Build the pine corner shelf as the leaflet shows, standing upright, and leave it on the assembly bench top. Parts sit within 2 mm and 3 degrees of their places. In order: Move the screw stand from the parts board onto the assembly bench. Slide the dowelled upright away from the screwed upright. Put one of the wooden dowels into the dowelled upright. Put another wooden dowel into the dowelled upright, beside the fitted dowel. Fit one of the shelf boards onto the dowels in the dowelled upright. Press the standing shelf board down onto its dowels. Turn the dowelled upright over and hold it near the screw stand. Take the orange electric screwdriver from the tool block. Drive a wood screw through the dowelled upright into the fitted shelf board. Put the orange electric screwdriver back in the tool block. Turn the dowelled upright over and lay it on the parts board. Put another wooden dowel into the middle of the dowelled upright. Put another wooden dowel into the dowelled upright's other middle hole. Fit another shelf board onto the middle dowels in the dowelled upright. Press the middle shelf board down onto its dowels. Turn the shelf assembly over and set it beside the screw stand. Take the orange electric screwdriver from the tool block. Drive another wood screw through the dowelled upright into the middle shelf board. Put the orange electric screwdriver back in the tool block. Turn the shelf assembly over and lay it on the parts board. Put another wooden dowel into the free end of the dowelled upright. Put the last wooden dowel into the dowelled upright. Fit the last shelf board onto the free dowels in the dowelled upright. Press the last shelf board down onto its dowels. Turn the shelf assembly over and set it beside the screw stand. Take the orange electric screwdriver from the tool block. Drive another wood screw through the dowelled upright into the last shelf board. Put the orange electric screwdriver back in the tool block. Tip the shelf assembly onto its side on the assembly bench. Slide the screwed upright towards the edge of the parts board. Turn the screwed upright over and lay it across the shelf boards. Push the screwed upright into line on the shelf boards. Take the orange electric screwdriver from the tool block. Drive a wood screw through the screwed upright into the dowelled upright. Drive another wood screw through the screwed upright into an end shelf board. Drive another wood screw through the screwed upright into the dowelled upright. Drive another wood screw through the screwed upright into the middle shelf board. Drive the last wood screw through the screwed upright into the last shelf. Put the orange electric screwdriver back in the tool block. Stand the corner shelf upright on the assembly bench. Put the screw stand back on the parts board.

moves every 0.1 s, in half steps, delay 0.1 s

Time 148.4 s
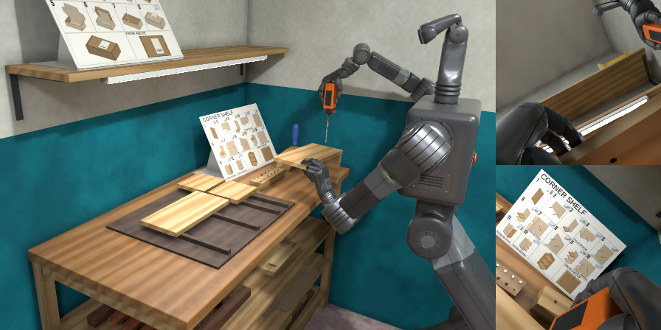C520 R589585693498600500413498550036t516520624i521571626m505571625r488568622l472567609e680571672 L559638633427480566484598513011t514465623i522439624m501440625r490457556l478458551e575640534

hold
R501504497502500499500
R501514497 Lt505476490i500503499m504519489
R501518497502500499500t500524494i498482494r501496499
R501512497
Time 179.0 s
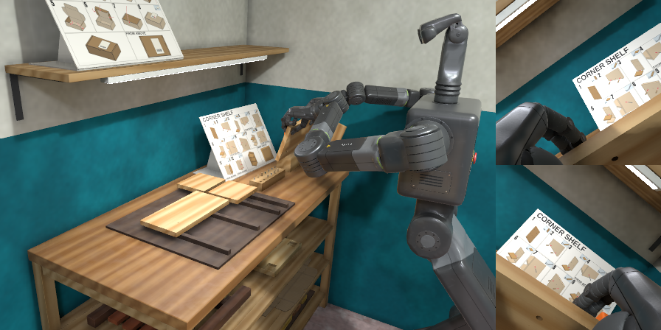C520 R568607686462591516421459545008t516537624i523561625m506561626r490542556l478542551e685578671 L544607644467590527580542457009t516464623i524440624m506440626r490457556l478458550e553602550

hold
B501503500
B502512501
B504524502
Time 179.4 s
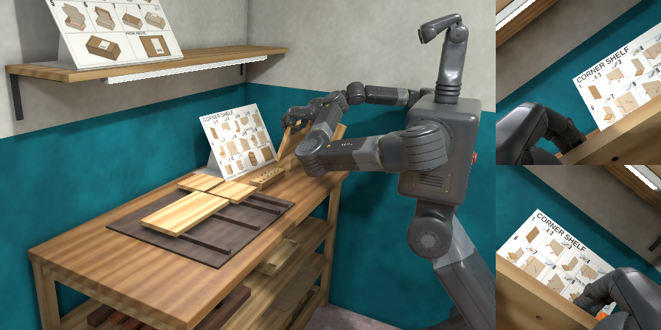C520 R568607686462591516421459545008t516537624i523561625m506561626r490542556l478542551e685578670 L544607644467590527580542457009t516464623i524440624m506440626r490457556l478458550e553602550

R496492489 B506537503
B508548504
B510556505
B511561505
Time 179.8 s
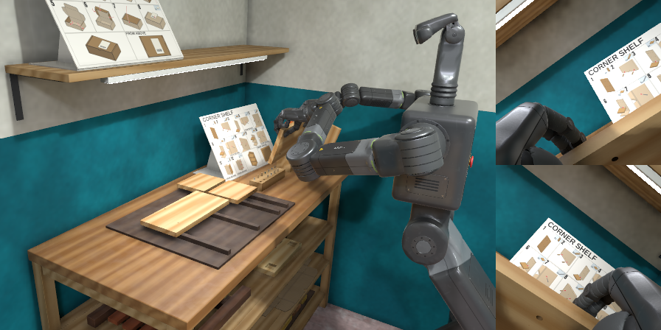C520 R558607674461591516420458544008t516537624i523561625m506561626r490542556l478542551e674578660 L534607632467590527580542458009t516464623i524440624m506440626r490457556l478458550e543602537

Rt507547467i496471485m498470481r500501500 L504498501 B511564505
B511563504
B510559504
B509554504
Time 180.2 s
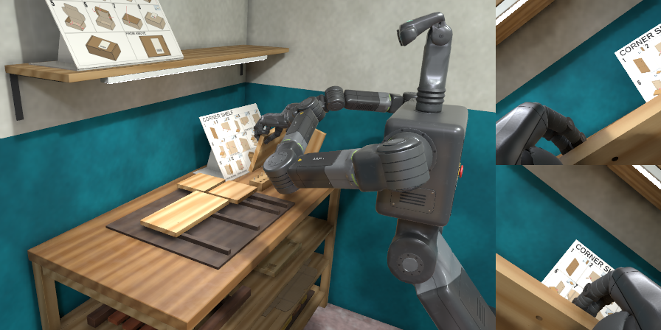C520 R539607651461591516420459543008t516537624i524561625m506561626r490543556l478542551e656578639 L516607609467590527581542459009t516464623i524440624m506440626r490457556l478458550e527602515

B508546504
B506535503
B504523502
B502510501
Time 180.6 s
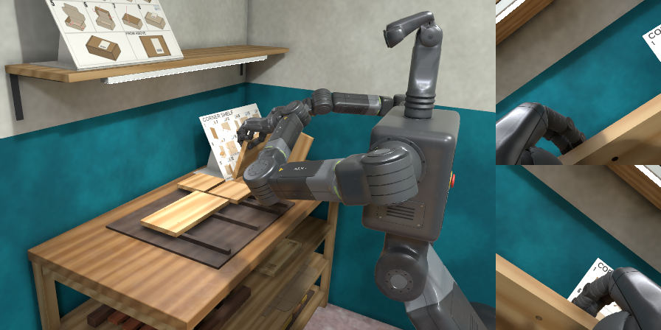C520 R525607634461591515419459542008t516537624i524561625m506561626r490543556l478542551e643578623 L502607591466590527581542460009t516464623i524440624m506440626r490457556l478458550e515602499

hold
hold
hold
hold
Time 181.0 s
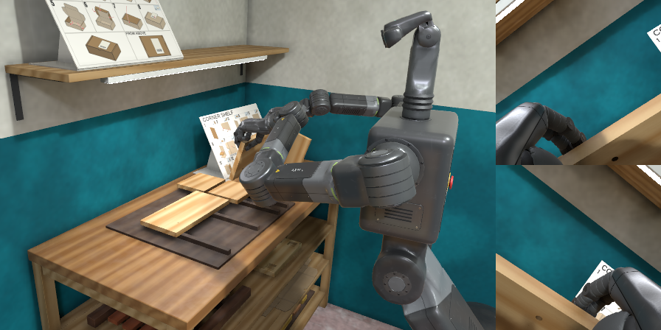C520 R524607633461591515419459542008t516537624i524561625m506561626r490543556l478542551e641578621 L501607590466590526581542460009t516464623i524440624m506440626r490457556l478458550e513602496

hold
hold
hold
hold
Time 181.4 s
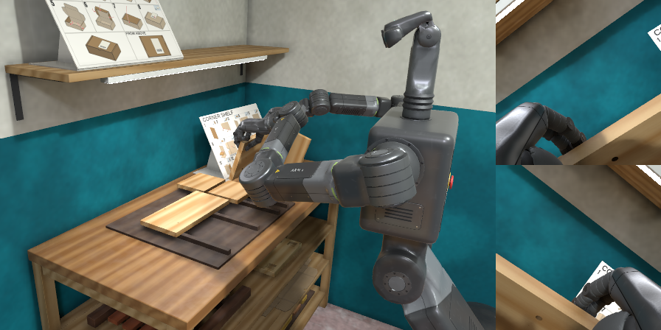C520 R523607632461591515419459542008t516537624i524561625m506561626r490543556l478542551e640578621 L501607590466590526581542460009t516464623i524440624m506440626r490457556l478458550e513602496

R493500479496500495500 L493500479498500494500e485492486
R481504456494502489500 L479506457494500489500e466486467
R469508434492502484500 L463510436492500484500e452478451
R465510428489502480500 L461514429490500478500e448472442
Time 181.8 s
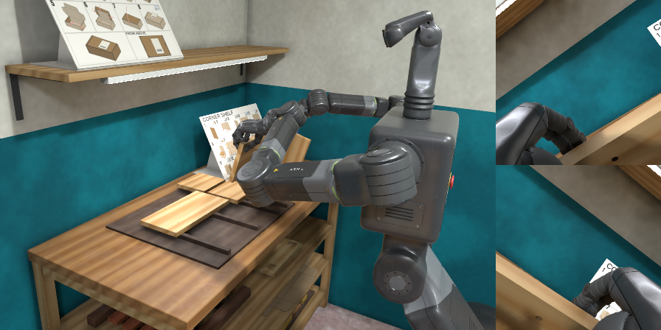C520 R522608628465593513418463543008t516537624i524561625m506561626r490543556l478542551e637579622 L499608586469592524582539459009t516464623i524440624m506440625r490457556l478458550e509601492

R463514424488502479500 L460514425488502477500e451474438
R465516423488502479500 L461516424486502477500e460490438
R465516421487502479500 L461516423488502477500e468504439
R463514424487502479500 L461516424488500477500
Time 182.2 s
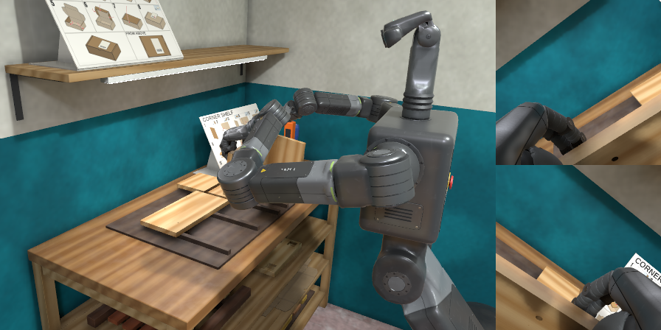C520 R514613613479598506414479547008t516537624i524561625m506561626r490543556l478542551e620580624 L491612571484597517586522455009t516464623i524440624m506440625r490457556l478458550e499597479

R463514422488502479500 L460516425488500479500
R463514422488502479500 L459518423487502479500t508452467i496518492m498532478
R463514422488502479500 L459518423488502477500
R463516424487502479500e415494474 L459518423488500477500
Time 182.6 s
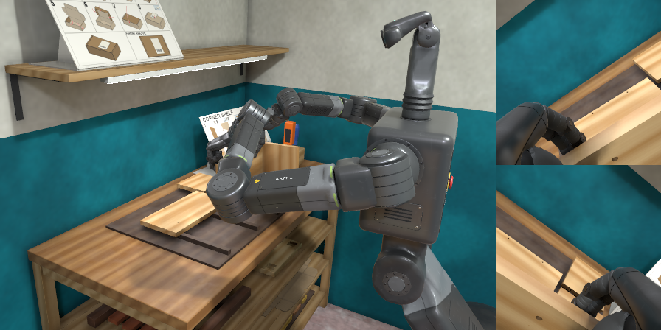C520 R507617597495600497413497549008t516537624i524561625m506561626r490543556l478542551e601580622 L483617555500600508588504452009t515464623i524440624m506440625r490457556l478458550e494599466

R463518424487502479500 L460520425486500477500
R463518424488502477500 L460522425486500477500e491498450
R465520429485502475500 L461524431485500475500e494496458
R467526435485502474500 L463530436484500472500e496498470
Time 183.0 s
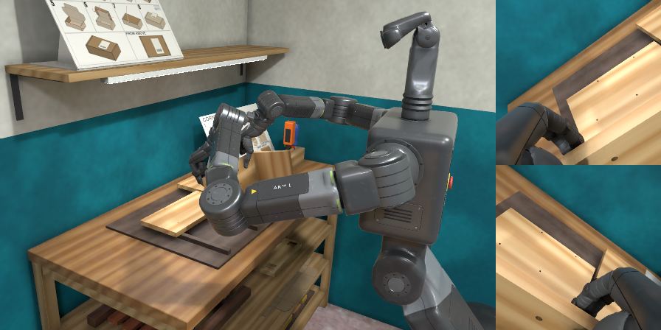C520 R499622581511599487415516550008t516537624i524561625m506561626r490543556l478542551e583580615 L475621540516599498586485452009t515464623i522440624m506440625r490457556l478458550e492601455

R476534453484500472500 L471538453481500470500
R483538470481500470500t508547468i495471484 L479540469481500470500
R492540488481502470500 L489542487481500470500
R497542499482500472500 L497542497481500470500
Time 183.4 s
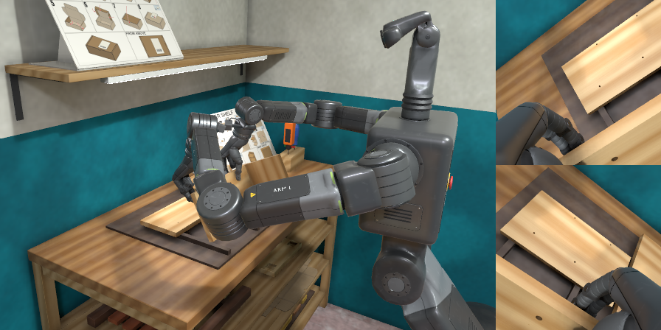C520 R494629570531592475421539547008t516537624i524561625m506561626r490543556l478542551e570582606 L469629529536592487580462454009t515464623i522440624m506440625r490457556l478458550e492601452

R499536503483500476500 L500538500483498474500
R501530502487500479500 L500532500487498479500
R501514502491500486500 L500518500492498488500
R502502499
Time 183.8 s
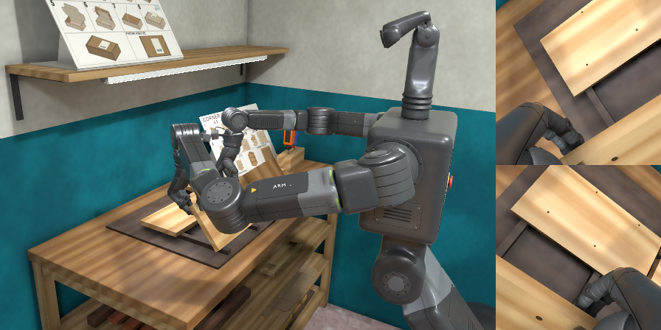C520 R494637569547581465430558541008t516537624i523561625m506561626r490543556l478542551e564587601 L469637528553581476571442460009t515464623i522440624m506441625r490457556l478458550e493601459

hold
hold
hold
hold
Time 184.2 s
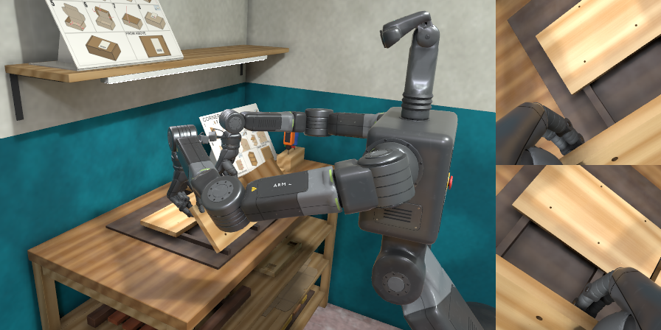C520 R494638569549580464431560540008t516537624i523561625m506561626r490543556l478542551e563587600 L469638528554580475570440460009t515464623i522440624m506441625r490457556l478458550e493600460

R503496501502502499500
hold
hold
R503516501499500498500t507545471i496473486m498472483 L501518497497500499500t507454469i499516493m498529481
R501536502497500497500t505539478i497476489m498475486r500500499 L499540498497500497500t506459476i500512495m498526484
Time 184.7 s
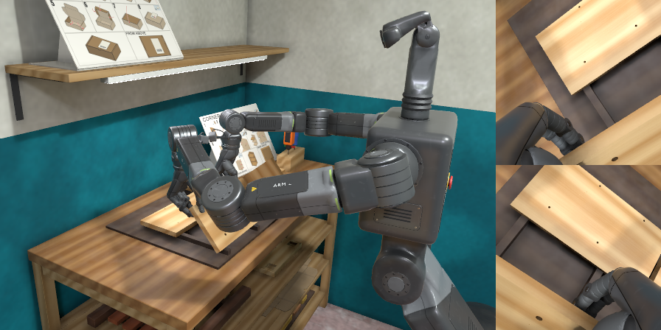C520 R494638569548580464431560541008t516537624i523561625m506561626r490543556l478542551e564587600 L469638528554580476570441460009t515464623i522440624m506441625r490457556l478458550e493600460

R501550502496500495500t504532484i497480491m499478488 L497552499496498495500t504466482i500508497m499523487r499499499
R499548503498500494500t502525489i498484493m498482491r500501499 L497550499496498495500t502472488i500503499m499519490
R500550500t501519493i500486495m499485493 L499556496496498495500t501479492i501500500m499517492
R499548503499502496500t501516494i499487495m502486493 L496554495t501481493i501500500m502515492
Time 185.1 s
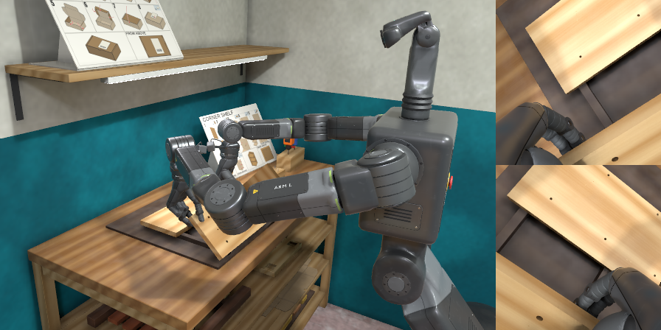C520 R494648569551577463433563539009t515537624i523562625m504561626r490543555l478542551e562592598 L469647529557578474568438461010t515465623i523439624m504440626r490457555l478458550e495604463

R499550503t500514496i498488496m502487494 L496556495497500499500t502483494m504514493
R499550503500500500500t500512496i498489496e494518487 L499554498t500486496
R498546501t500512496m499487494 L500552500t499488496r500500501
R498538501i499489496 L499546498t498489497m499515492
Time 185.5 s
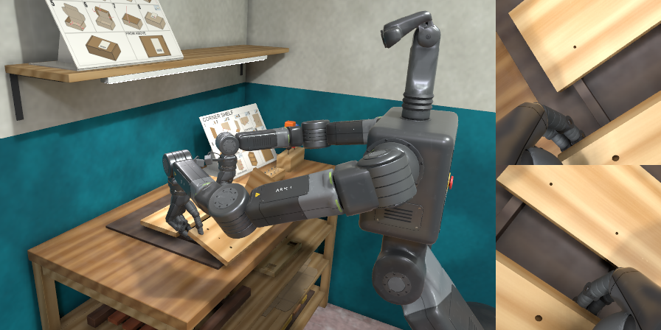C520 R493658570553576461435565539013t516534625i524563626m506561627r490544555l478542551e561597595 L468658529559576473566435462012t516464623i525436625m507438627r489457555l478458550e497607465

R500524500m499489494 L501532497
R502512499m500489495r500499500
Ri498488497m500490495 Lm499515492
L505510496501500504500
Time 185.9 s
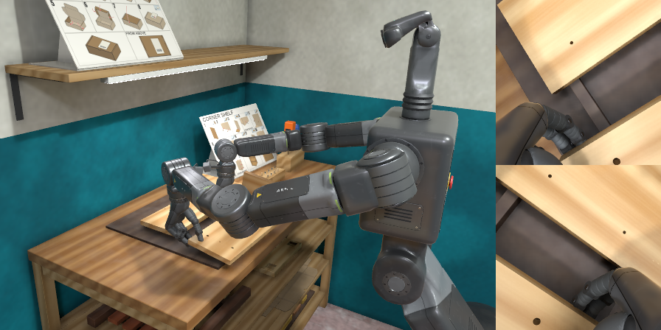C520 R493663570554575461436566538017t516531625i525565626m506561627r490544555l478542551e560599593 L467663529560576473566435463017t516467623i525433626m507438627r490457556l478458550e498608467

R500496500500500500500t500516496 L502498499500500500500t499487497
hold
Ri498488496
Lt500486496i499504499
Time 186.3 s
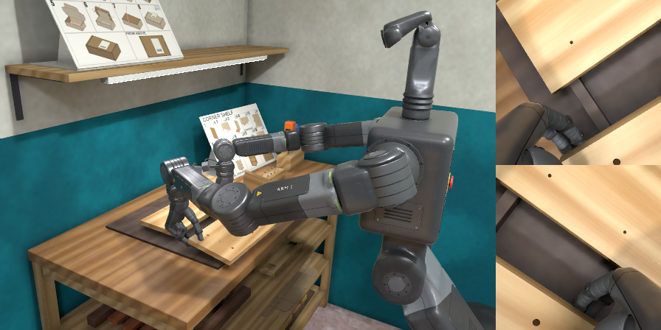C520 R493662570555573460437568538016t516531625i524564626m506561627r490543555l478542551e559598592 L467662529561574472565433464016t515468624i525434625m506438627r490457556l478458550e498607468

hold
R500496500500500500500 L502498499500500500500
hold
hold
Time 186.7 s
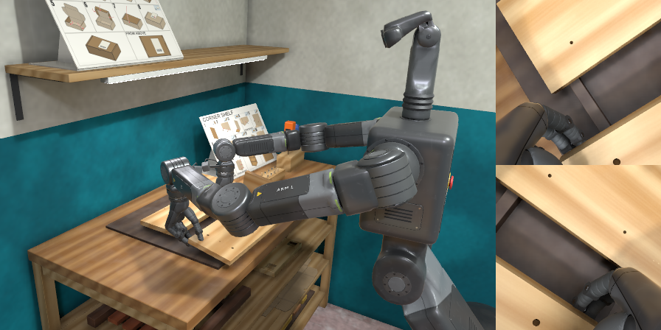C520 R493662570555573460437568537016t516531625i524563625m506561627r490543555l478542551e559598592 L467662529561574472565433464016t515467624i524434625m506438627r490457556l478458550e498607468

R502498499
R502502499t500513497i499493498m500493497 L502502499t500490498i499503500m499511495
R504506499504500507500t500504499i500497499m500498499 L503508497502500506500t500497499i500501500m500504498
R504510499506500511500t500499500i500501500m500501500 L504514494503500509500t500501500i500499500m500499500
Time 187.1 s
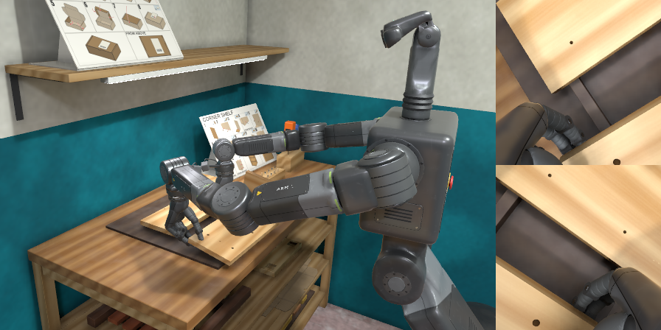C520 R493662570556573459438569537016t515531625i524563625m506561627r490543555l478542551e559598592 L467662529561574472565433464016t515467624i524434626m506438627r490457556l478458550e498607468

R504508499t500499500m500501500 L505512496t500501500
Rt500499500i499500500m500501500 Lt500501500i500499499m500499499
R504500499t499498500i499499499m500501499 L504502499503500501500t499501500i500499499m500499499
Rt499495499i499502499m500506498r500499502l500499501 Lt499505500i500495500m500494499r500501501l500501501
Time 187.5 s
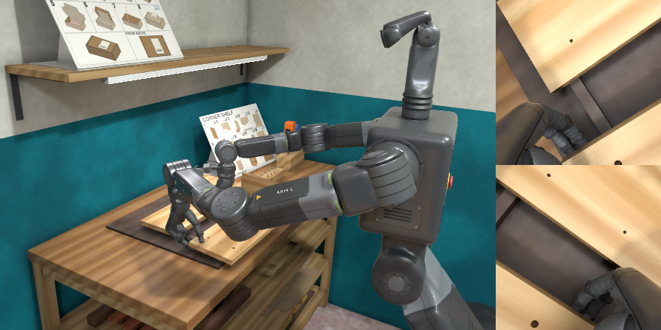C520 R493664570553576461435565539022t516528625i524567626m506564628r490543555l478542551e561599593 L467664529559576473567436463022t516470624i525432626m506435628r490457556l478458550e498609466

R502498499t499490499i500509499m500512497l501497503 Lt499511500i499491500m500488498r500500503l501503503
R500498500t499490499i500510499m500512497r500499505l500499504 L503498497502500499500t499512500m500489497r500501504l500501504
R500498500501500502500t500495500i500508499m500507499r500499504l501498504 L502498495504498499500t500506501i499498500m500495499r501503505l501502504
R498498501t500501500m500501500r500499507l501499506 L502498495507494496500t500500501i500503500m500501500r500502506l501500505
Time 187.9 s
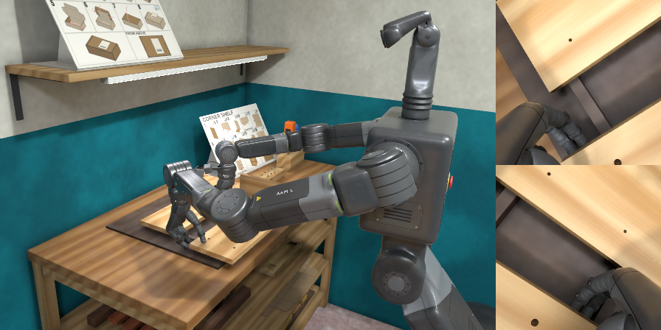C520 R493664570552576461435565539040t515520624i524576625m506575625r490542558l478540553e561599594 L468664528559577474567436462041t515480624i524424625m506425626r490457559l478460553e498610465

R493498504t500502500i500498500m500498501l501499504 L496500495512490492500r500500504
R486498507501500502500t500502500i500495501m500497501r500499504l500500503 L491494499516488492500t500498500m500502500r500499503l501500503
R484488508501498504500r500500502 L485462505516492505500r500500502
R487476506504498507500l500500501 L482428508517498518500m500501500l500500502
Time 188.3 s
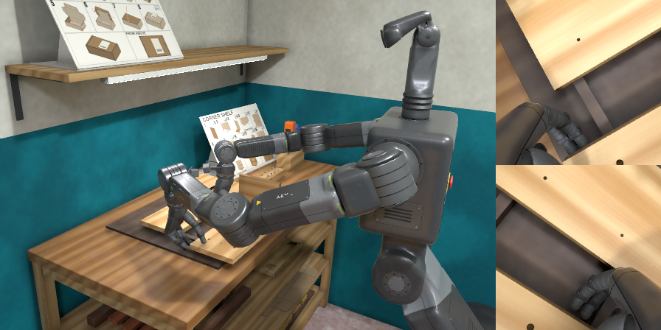C520 R491665571552576461434564539041t515520624i524576625m506575625r490540565l479539558e560599592 L467664528564575484566436462039t515480625i524426626m506426625r490459564l479461558e498611462

R495464504505500509500 L494418500517508524500r500501501l500500501
R501456502506502511500 L508428487519516525500
R504452499506500513500 L518448477519522523500
R504448499509500514500 L518464473520524521500
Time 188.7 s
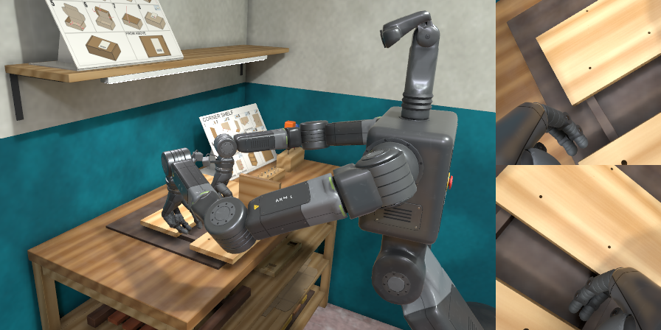C520 R489658572547580464430559541038t515520624i524574626m506574626r490540566l479539559e561596595 L465650529551586491573452451038t515479625i524426625m506427625r490460566l479461559e496610452

R501448497509500514500 L520476472517526519500
R501450497507500514500e513476521 L522480471517528518500
R502452499507500514500e516472522 L522480471517530518500
R504454501509500514500 L522482471517528518500
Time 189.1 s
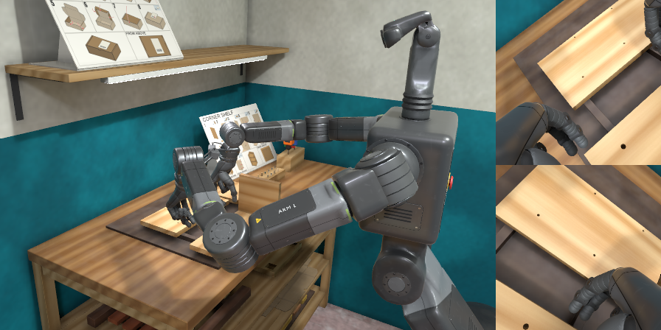C520 R488648572538587469425549544038t515520624i524574626m506574626r490540566l479539559e564592600 L468644523536593495568471433038t515479625i524426625m506427625r490460566l479461559e496613438

R504452499510500516500 L520482472518528517500e511502439
R504454499510500516500 L520484472518528517500
R502456499508500516500 L521484469517528518500
R502458499507500514500 L521484469517528518500
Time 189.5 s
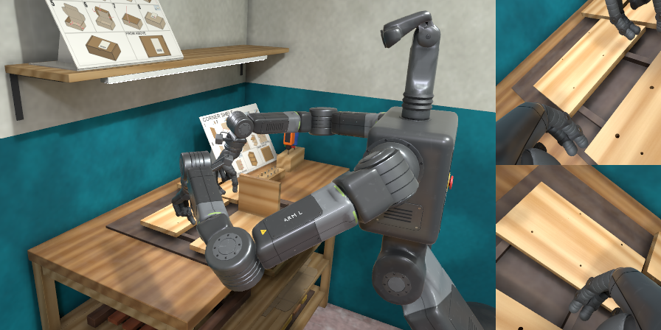C520 R488639572528593476420537547038t515520624i524574626m506574626r490540566l479539559e568587604 L471641517522597501555489417038t515479625i524426625m506427625r490460566l479461559e499614425

R502458499509500514500 L519482470517530519500
R504460499509500514500 L519482470517530519500
R504466499506500513500 L521484469517528518500
R504468499506500511500 L521484469518528517500
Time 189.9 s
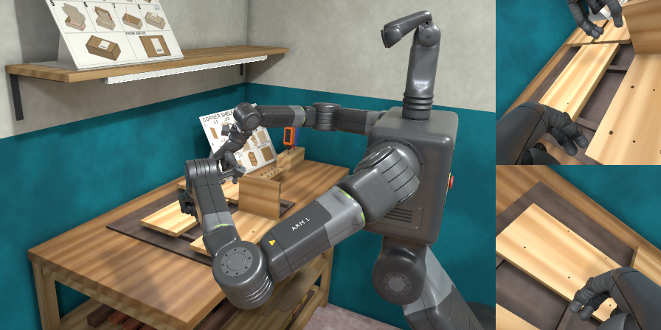C520 R488631573518597482417525549038t515520624i524574626m506574626r490540566l479539559e570583607 L475638511510599510536506407038t515479625i524426625m506427625r490460566l479461559e503614413

R503472501505500509500 L520484472517526518500
R503476501505500509500 L517484475514524516500
R503480501504500507500 L514488480513520513500
R504482499504500505500 L512490485510516509500
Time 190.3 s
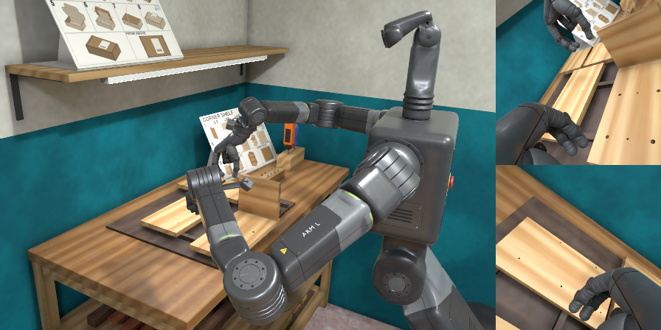C520 R488625573511598485415517550038t515520624i524574626m506574626r490540566l479539559e572581608 L478635506500598521516520403038t515479625i524426625m506427625r490460566l479461559e508613403

R502488499501500504500
hold
L503498501500500500500
hold
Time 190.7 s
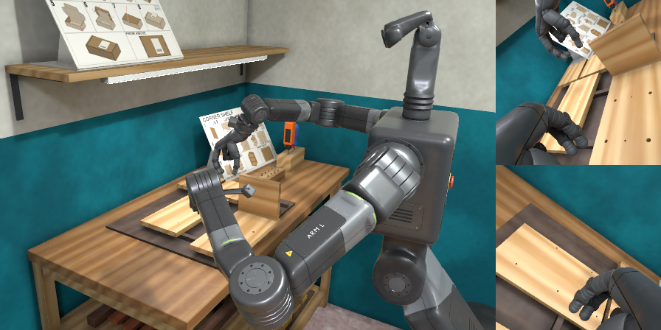C520 R488623573508599487415514550038t515520624i524574626m506574626r490540566l479539559e572581608 L479634504497597525509525404038t515479625i524426625m506427625r490460566l479461559e510612399

L502498499
R504498501t500497501i499504501m500495498
Rt500487502i497515502m499483487
Rt500476500i495525500m499471467
Rt500473498i494526497m500476458
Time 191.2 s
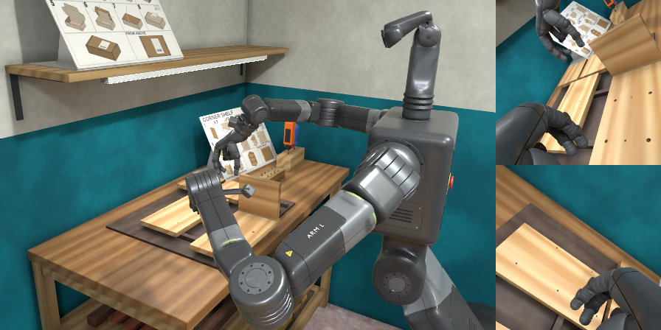C520 R488623573508599487415514550045t515513626i522583627m506562618r490540566l479539559e572581608 L479634504497597525508525404038t515479625i524426625m506427625r490460566l479461559e510612399

Rt500479497i494517496m501488464
hold
Rm500500492
hold
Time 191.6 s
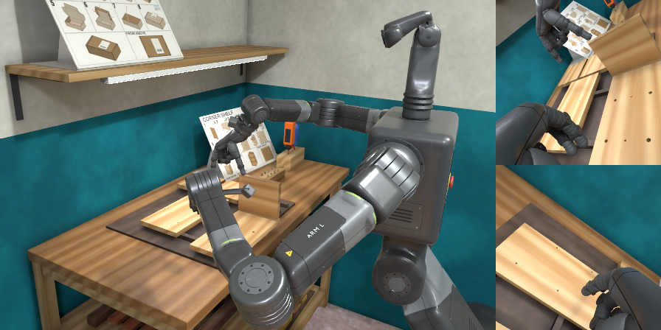C520 R488623573508599487415514550071t515488623i515605624m506543576r490540566l479539559e572581609 L479634504497597525509525404038t515479625i524426625m506427625r490460566l479461559e510612399

Rm500500499
hold
Rt500506501i500496501
R508496516t500511502i500487502
R514494542503500501500t500516501i500482501
R523494568t500513501i500485501
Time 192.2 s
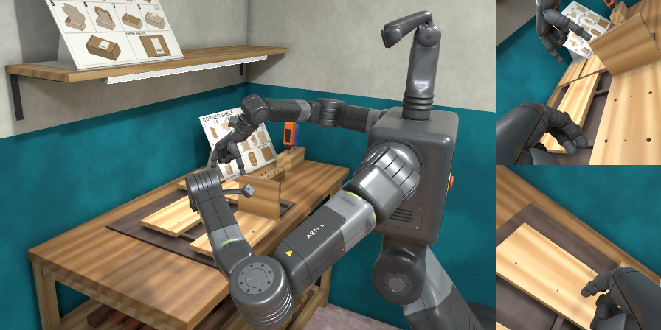C520 R488623574508599487415514550064t515493624i515600625m506543574r490540566l479539559e573581609 L479634504497597525509525404038t515479625i524426625m506427625r490460566l479461559e510612399

R529498585503498503500t500510500i500488500e553494532
R532502595503498503500t500511500i500488500 L504498501
R531506597503500503500t500511500i500488500
R532510599503500503500t500510500i500488500
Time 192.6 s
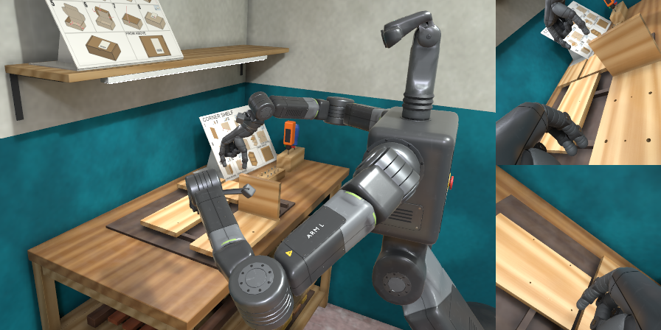C520 R493623590507599489414511550039t515508625i515581625m506543574r490540566l479539559e584580615 L479634504497597525509525404038t515479625i524426625m506427625r490460566l479461559e510612399

R533512601505500502500t500509500i500488500
R534514598505500502500t500509500i500489500
R531516597t500510500i500495500e549502515
R531520597503500503500t500506499i500498499e544502512
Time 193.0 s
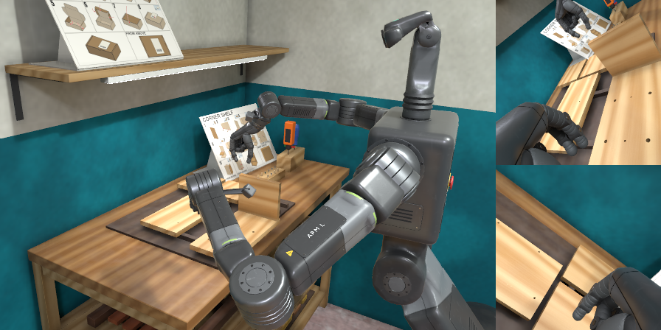C520 R500626612505600492414508550020t515520625i515567626m506543574r490540566l479539559e596582620 L479634504497597525509525404038t515479625i524426625m506427625r490460566l479461559e510612399

R532520599505500502500t501517495i502482494m500500498r500500499l500500499e539504510
R533526596505500502500t500503500i500498500m500501500r500499500l501500500e539506508
R532526595505500502500t501507499i501495499m500500499r499500500
R533530596505500502500t502522492i503482492m500500498r500500498l500500498
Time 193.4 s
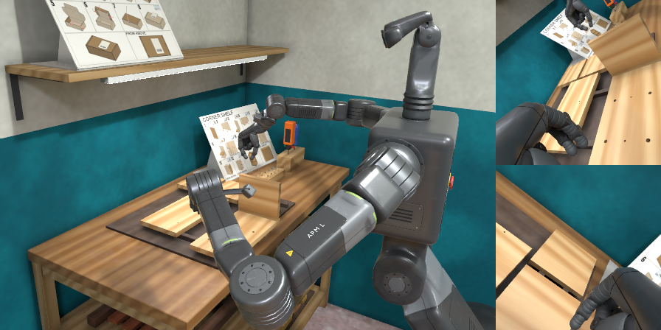C520 R506631632504600495414506550000t515534622i517555623m506544573r490540565l479539559e604583622 L479634504497597525509525404038t515479625i524426625m506427625r490460566l479461559e510612399

R530530593503500503500t500498501i499505501m500500501r500500501l500500501
R529536591503500503500i497510503r500500501l500500501
R529544590505500502500t499490503i497512504m500500502
R525550578506500504500i498505501
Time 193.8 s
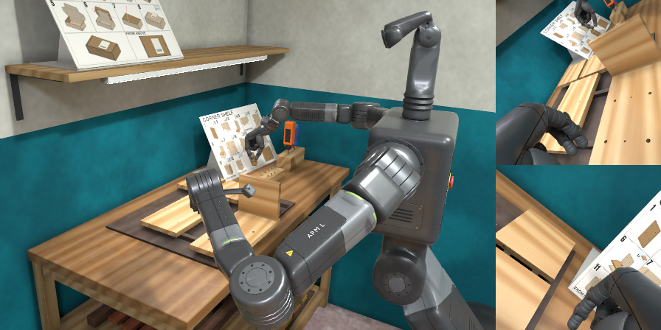C520 R512638653502600497414503550001t515535623i517558624m506544574r490540566l479539559e608586623 L480634504497597525509525404038t515479625i524426625m506427625r490460566l479461559e510612399

R522554564
R514554540503500503500
R508550518
R503532503
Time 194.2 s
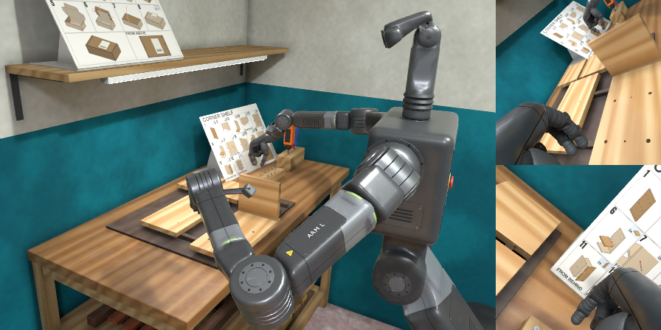C520 R516650667500600499413500550008t515530624i516563625m506544575r490540566l479539560e607591622 L480634504497597525509525404038t515479625i524426625m506427625r490460566l479461559e510612399

hold
hold
hold
hold
